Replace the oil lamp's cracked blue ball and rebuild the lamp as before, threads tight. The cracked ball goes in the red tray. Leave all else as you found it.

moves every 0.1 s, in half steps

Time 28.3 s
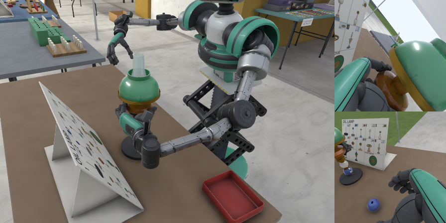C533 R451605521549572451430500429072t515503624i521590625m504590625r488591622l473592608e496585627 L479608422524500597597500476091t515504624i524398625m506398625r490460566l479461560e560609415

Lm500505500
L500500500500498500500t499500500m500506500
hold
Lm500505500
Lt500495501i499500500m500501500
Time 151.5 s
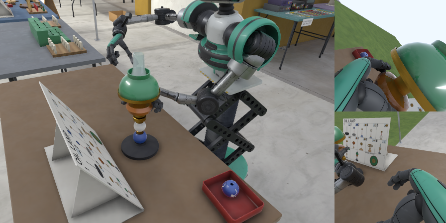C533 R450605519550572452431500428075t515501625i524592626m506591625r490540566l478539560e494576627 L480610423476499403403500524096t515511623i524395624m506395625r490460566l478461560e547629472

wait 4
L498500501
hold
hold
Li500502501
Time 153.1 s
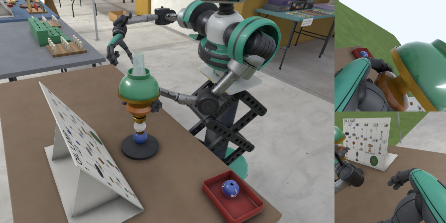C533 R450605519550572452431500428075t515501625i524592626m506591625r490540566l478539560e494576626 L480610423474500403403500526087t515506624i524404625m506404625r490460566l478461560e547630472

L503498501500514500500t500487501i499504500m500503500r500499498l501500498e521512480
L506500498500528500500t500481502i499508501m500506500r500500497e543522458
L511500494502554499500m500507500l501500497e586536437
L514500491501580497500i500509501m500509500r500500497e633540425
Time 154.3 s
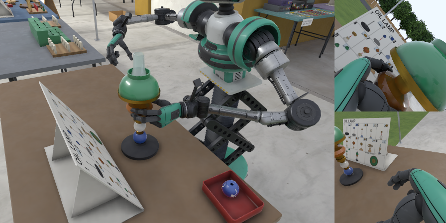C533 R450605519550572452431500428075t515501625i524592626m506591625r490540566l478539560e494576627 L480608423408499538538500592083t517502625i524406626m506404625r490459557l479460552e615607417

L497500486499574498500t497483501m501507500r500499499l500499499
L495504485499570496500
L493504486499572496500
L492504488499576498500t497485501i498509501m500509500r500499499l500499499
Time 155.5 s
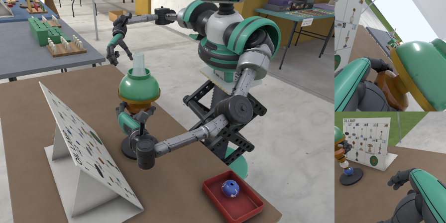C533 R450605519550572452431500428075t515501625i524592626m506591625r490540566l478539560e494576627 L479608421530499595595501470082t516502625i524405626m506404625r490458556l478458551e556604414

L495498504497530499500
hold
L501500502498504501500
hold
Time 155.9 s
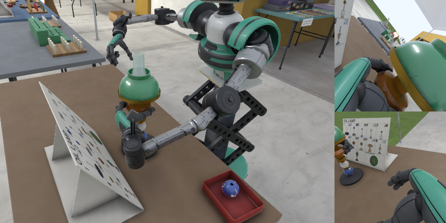C533 R450605519550572452431500428075t515501625i524592626m506591625r490540566l478539560e494576627 L479608422543500590590500457082t515502625i524405626m506404625r490458556l478458551e545598416

hold
hold
Lt499492501i499504501m501504501
Lt500499500i500500501m500500501
Lt500501500i500499500m500499500
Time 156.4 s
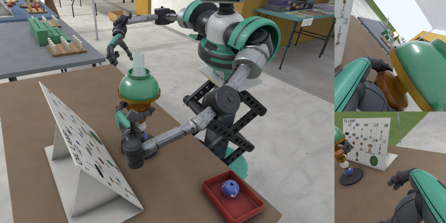C533 R450605518550572452431500428075t515501625i524592626m506591625r490540566l478539560e494576627 L479608422543500590590500457085t515503624i524404626m506402626r490458556l478458551e545598416

L500500500500496500500t500502500i500499500m500499500
L500500494500486500500t500502500i500498499m500498499
L501500485500472500500t500502500i500497500m500497500
L508502480501456502500t500507499i499494500m500493500r500500503l501502502
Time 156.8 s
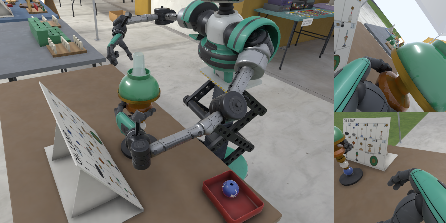C533 R450605519550572452431500428075t515501625i524592626m506591625r490540566l478539560e494576627 L478608420531501595595500469090t515506624i525401625m506400625r490458556l478458551e551601415

L516502480503442501500t500506499r500501503l500501503
L521502482503436501500i499496499r500502507l501502506e662540479
L527500487503432501500l500500504e669518487
L529500492503428501500r500500504l500501502
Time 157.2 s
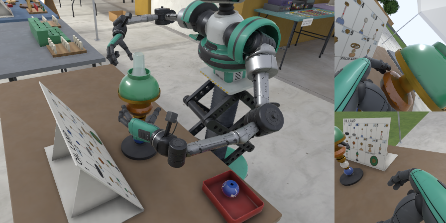C533 R450605518550572452431500428075t515501625i524592626m506591625r490540566l478539560e494576626 L481608417487500599599500513096t515511623i523396625m506395625r490460563l478460556e581610411

L530500496502426499500i500499500r500499503l500500502e656508525
L529502505500424500500r500500502e641518549
L527502512500422500500r500500502
L525500517501420502500l500500501
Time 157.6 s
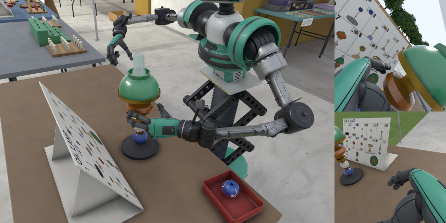C533 R450605519550572452431500428075t515501625i524592626m506591625r490540566l478539560e494576627 L485608418438501578578500562096t515511623i523395625m506395625r490460565l478460558e611612418

L522496520501422502500
L517494524501426504500r500500501e554460505
L513496525501428504500l501500501e520486504
L508502529501418502500e485564549
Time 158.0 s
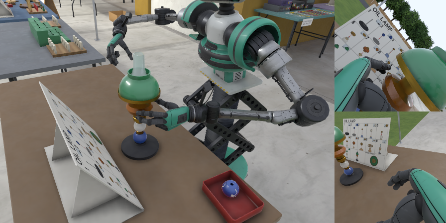C533 R450605519550572452431500428075t515501625i524592626m506591625r490540566l478539560e494576627 L487607420410499543543501590096t515511623i523395625m506395625r490460566l478460559e624606422

L502504535500404500500l501501501e443634604
L492502545500398500500e390660648
L483498548500398500500
L473498545501398502500e309596647
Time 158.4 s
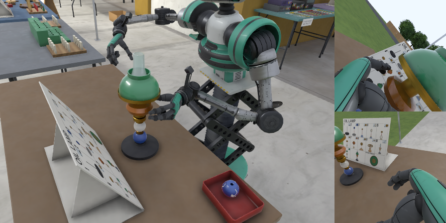C533 R450605519550572452431500428075t515501625i524592626m506591625r490540566l478539560e494576626 L487609424403500474474501597096t515511623i523395625m506395625r490460566l479461560e605633448

L461498534501394502500e279546607
L455496524499392503500e274502588
L455494511499398503500e287464558
L463494502498414501500e328446535
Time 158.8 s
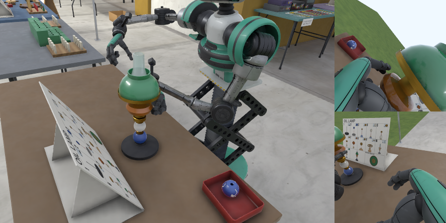C533 R450605519550572452431500428075t515501625i524592626m506591625r490540566l478539560e494576626 L482611425447500415415500553096t515511623i523395625m506395625r490460566l479461560e563636466

L473492490498440501500e383452534
L483494489500466500500e436468537
Le474486524
hold
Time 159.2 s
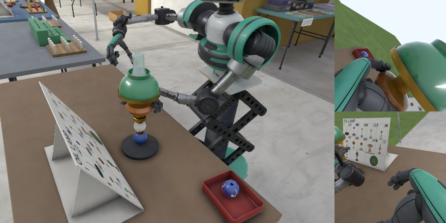C533 R450605519550572452431500428075t515501625i524592626m506591625r490540566l478539560e494576627 L480610423475500403403500525096t515511623i523395625m506395625r490460566l479461560e547629472

L500500500500500500500
hold
hold
Lt500496501i500505501m500505500
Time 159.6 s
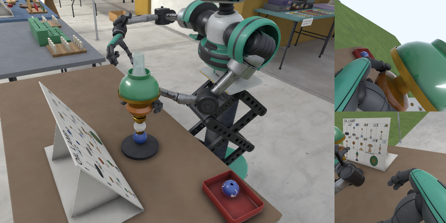C533 R450605519550572452431500428075t515501625i524592626m506591625r490540566l478539560e494576627 L480610423475500403403500525096t515511623i523395625m506395625r490460566l479461560e547629472

L501498502500502500500
Lt500496501i500505500m500505500
L500500500t500494500i500504500m500505500
Li500504500m500505500
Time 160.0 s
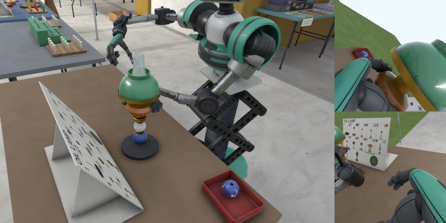C533 R450605519550572452431500428075t515501625i524592626m506591625r490540566l478539560e494576627 L480610423475500403403500525088t516505624i523403625m506402625r490460566l479461560e547629472

L500500500500504500500i500505500m500505500
L504500499500514500500t499502500i500504500m500505500e521512480
L506500498500528500500t499496501i501500500m500501500e545524457
L511500494500556500500t499489501i500502500m500503500r500500498l500500499e589538438
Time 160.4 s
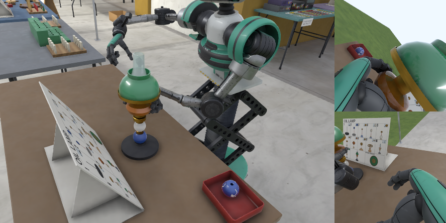C533 R450605519550572452431500428075t515501625i524592626m506591625r490540566l478539560e494576626 L480610423461500408408500539086t515505624i524404625m506404625r490460566l479461560e551632468

L512500492501582497500t500482501i500504501m501505500r500500497l500500497e634542427
L515500489501600497500t500482501i499507501m500507500l501500497e671530414
L514500485499608498500t500484501m500508500r500500497e687502398
L513500481499608498500t499485501i499508501r500500497l501499497e687460373
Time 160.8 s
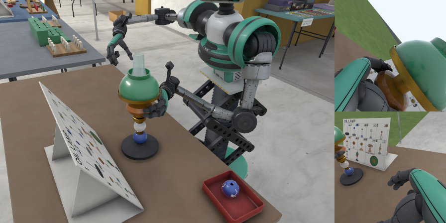C533 R450605519550572452431500428075t515501625i524592626m506591625r490540566l478539560e494576627 L480609423411500455455500589082t517502624i524405625m506404625r490460563l480461557e583637451

L511500477500606500500i499507501e672412348
L509502476500604500500m501507500r500500497
L505500477500602500500m501506500r500500497l500500498
L504500480499594498500e570352396
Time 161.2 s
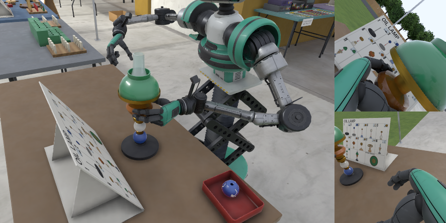C533 R450605519550572452431500428075t515501625i524592626m506591625r490540566l478539560e494576627 L480608423403499526526500597082t517502624i524405626m506405625r491460559l479460554e612615422

L501500483499580498500t497484501r499499497l500500498e536418452
L497500486499570498500
L497502484499566498500
L493504486499568496500t497486501i499508501m501509500r500499499l500499499
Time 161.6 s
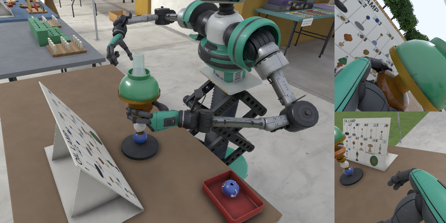C533 R450605519550572452431500428075t515501625i524592626m506591625r490540566l478539560e494576626 L480608422428499570570500572082t517501625i524404625m506403625r490459557l479460552e615611420

L492504488499572498500
L490504489499576498500
L487502492500580500500t497487501i498509501r500499499l500499499e377490455
L484502495499580498500e358472455
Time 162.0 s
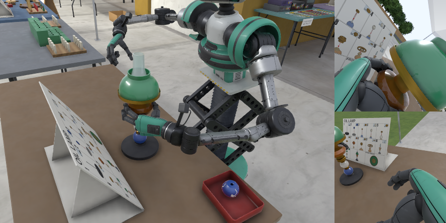C533 R450605518550572452431500428075t515501625i524592626m506591625r490540566l478539560e494576626 L480608422475499597597500525082t517501625i525404625m507403625r490458556l478459551e595616416

L484500497497578499500e346466470
L485500499497574499500e342462488
L485500501497570499500e339452504
L486498503497560499500e351440517
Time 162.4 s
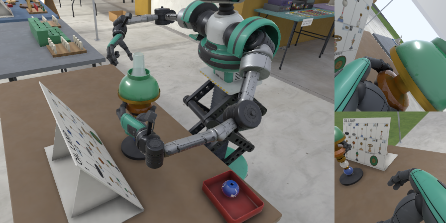C533 R450606519550572452431500428075t515501625i524592626m506591625r490540566l478539560e494576627 L479608421520500598598500480082t517502625i525404626m507404625r490458556l478458551e564608413

L491498503499548498500
L494496502500532500500
L496498501498516501500
hold
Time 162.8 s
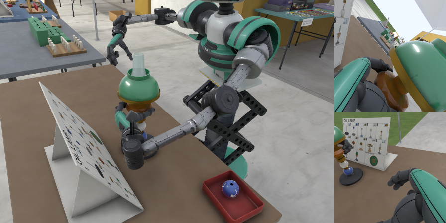C533 R450605519550572452431500428075t515501625i524592626m506591625r490540566l478539560e494576627 L479608422543500590590500457082t515502625i524405626m506404625r490458556l478458551e545598417

L500498500t500485501i498506501m501507500r499499500
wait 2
Lt500492501i499504501m500504500
Lt500499500i500501500m500501500r501500500
L500500500500498500500t500501500i500499500m500499500
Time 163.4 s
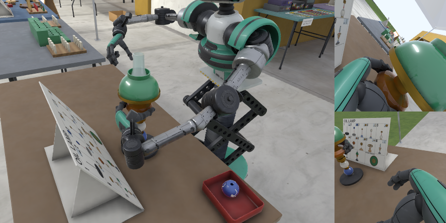C533 R450605519550572452431500428075t515501625i524592626m506591625r490540566l478539560e494576626 L479608422543500590590500457083t515502624i524404626m506404625r490457556l478458551e545598417

L500500500500496500500t500502500i500498500m500498500
L501500491500486500500t500501500i500497500m500497500
L503502484500474500500t500502500i500497500m500497500
L509502482501456502500t500507499i500493499m500493500r499501502l500501501
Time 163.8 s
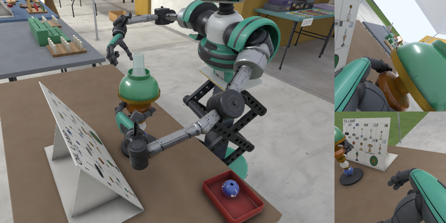C533 R450605519550572452431500428075t515501625i524592626m506591625r490540566l478539560e494576627 L478608420534500594594500466089t515505624i524401626m506401625r491457556l478458551e551601415

L516502484503444501500t500506499r500504504l500502505
L522500484503436501500r500502506l500502504e662542479
L527500487503432501500r500501503l500500505e669522487
L531502492502428499500m501499500r500500502l501501504
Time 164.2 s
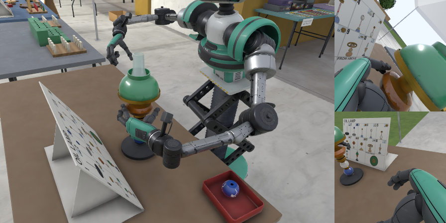C533 R450605518550572452431500428075t515501625i524592626m506591625r490540566l478539560e494576626 L480608417493500600600500507096t515511623i524395625m506395625r490460561l478460555e581610411

L530502496502428499500r500500502l501501504e655512527
L529502505500424500500e640520551
L527500512501420502500r500500502e628516564
L527500518501420502500r500500502l500500501e614496554
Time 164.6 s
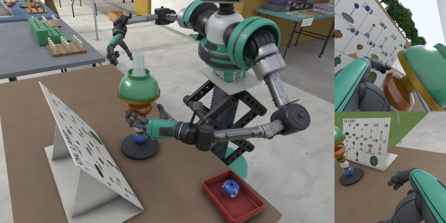C533 R450605519550572452431500428075t515501625i524592626m506591625r490540566l478539560e494576627 L484608417443501582582500557096t515511623i524395625m507394625r490460563l479461559e611613419

L522498520501424502500r500500502
L516498522501428502500e554452496
L511496526501430504500r500500501e520474495
L508502529501420502500e488548538
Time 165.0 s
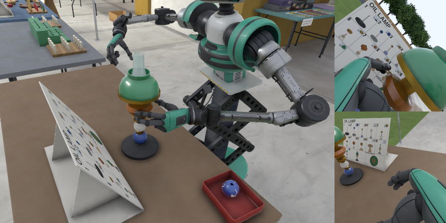C533 R450605519550572452431500428075t515501625i524592626m506591625r490540566l478539560e494576627 L486608420413500549549500587096t515511623i524395625m507394625r490460565l479461560e623605421

L502504535501408502500e445626593
L494502544500400500500e395662639
L485500548500398500500e349648666
L473498545502396499500e313604652
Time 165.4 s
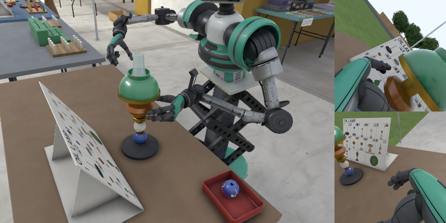C533 R450605518550572452431500428075t515501625i524592626m506591625r490540566l478539560e494576626 L487609423403500476476501597096t515511623i524395625m507394625r490460566l479461560e606632446

L462498536501394502500e281552613
L456496526499394503500e275508590
L456496513499398503500e289470562
L461494503498412501500e323448544
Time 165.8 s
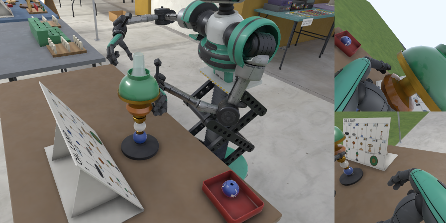C533 R450606519550572452431500428075t515501625i524592626m506591625r490540566l478539560e494576626 L483611425446500416416500554096t515511623i524395625m507394625r490460566l479461560e564637465

L472492493498436501500e379450541
L483494489500464500500e432466542
L492496494500486500500e471484527
hold
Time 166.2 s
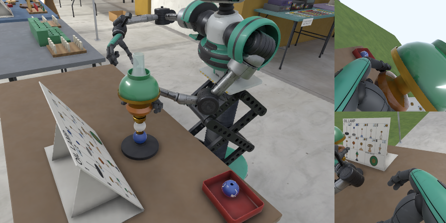C533 R450605519550572452431500428075t515501625i524592626m506591625r490540566l478539560e494576627 L480610423475500403403500525096t515511623i524395625m507394625r490460566l479461560e547629472

hold
hold
L500500500t500492501i500504501m500504500
Lt500491501i500505501m500505500
Li500505500
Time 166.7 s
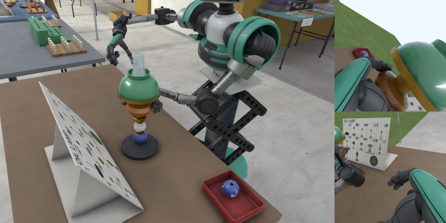C533 R450605519550572452431500428075t515501625i524592626m506591625r490540566l478539560e494576627 L480611423475500403403500525092t515505624i524399626m507397625r490460566l479461560e547629472

Lt500499500i500504500m500505500
Li500504500m500505500
L502498499500504500500i500505500m500505500
L504498499500514500500m500505500e523514480
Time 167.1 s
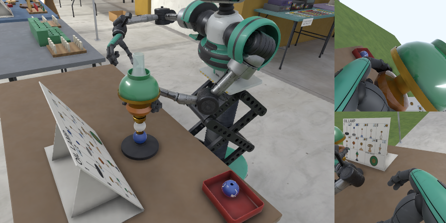C533 R450605519550572452431500428075t515501625i524592626m506591625r490540566l478539560e494576626 L480610423474500403403500526087t515505624i524404626m507403625r490460566l479461560e547630472

L506500498500530500500t500496501i500499500m500501500e545524457
L509500495502556499500t500489501i500501500m500503500r500500499l500500499e589538438
L512500492501580497500t500484502i499504501m500505500r500500497l501500497e634540427
L515500489499600498500t499483501i499507501m500507500e670530415
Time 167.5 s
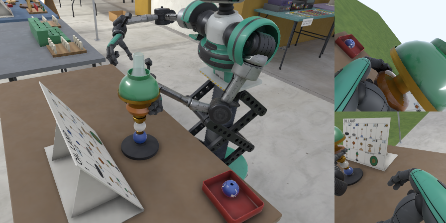C533 R450606519550572452431500428075t515501625i524592626m506591625r490540566l478539560e494576627 L480610423441500419419500559084t516503624i524404625m506403625r490460565l479461559e564636461

L516500484499608498500i499508501m500509500r500500497e689502397
L514500480499608498500r500500497l501499497e689460372
L512502479500606500500t498484501m500508500e672412348
L509502478500604500500t497483501i500506501m500506500r500500497e649366341
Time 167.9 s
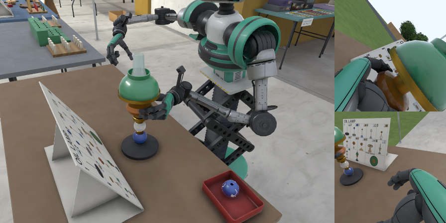C533 R450605519550572452431500428075t515501625i524592626m506591625r490540566l478539560e494576627 L480609422404500472472500596082t517503624i524406626m506405625r491460561l479461556e600630437

L507502477500602500500r500500497l500500498e614340358
L504500480499594498500e572350395
L501500483499580498500r499499498l500500498e536418452
L499500485499568498500
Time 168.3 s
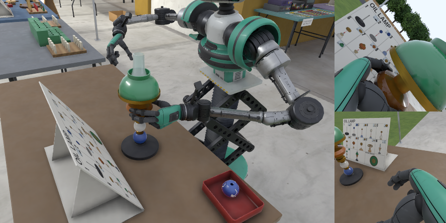C533 R450605519550572452431500428075t515501625i524592626m506591625r490540566l478539560e494576627 L480608423409499540540500591082t517502625i524405626m506404625r491460558l479460553e616604416

L497504484499564496500t497485501m501509500r499499499l500499499
L495504485499566496500e452574538
L491504486499572498500e421546504
L490504489500576500500t496486501i498509501r500499499l500499499
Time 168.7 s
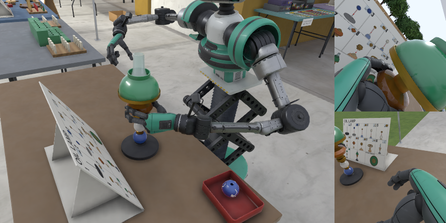C533 R450605519550572452431500428075t515501625i524592626m506591625r490540566l478539560e494576627 L480608422437500578578500563082t516501625i525404626m507403625r490459557l479459552e608616421

L487504492500580500500
L485502494499582498500e356476456
L484500495497582499500r500498499e342464465
L484500497497574499500e341458485
